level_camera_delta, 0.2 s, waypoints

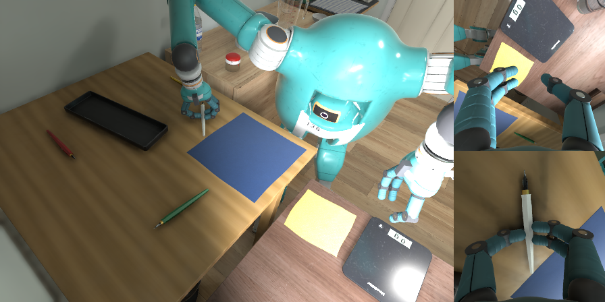R -40 619 724, 20 97 13, 98 -21 6, 8, tips 0 -14 129, 12 11 131, -12 11 131. L 379 504 331, 0 100 1, -11 1 -99, 37, tips 0 28 146, 12 -26 147, -12 -26 147. Base. Camera 622, 4 73 68, 100 -6 0

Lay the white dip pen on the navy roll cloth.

R499490498500500500492t500503499i500497498m500497499 L499500501500501501499t500499499i500500500m500500500 B500500500
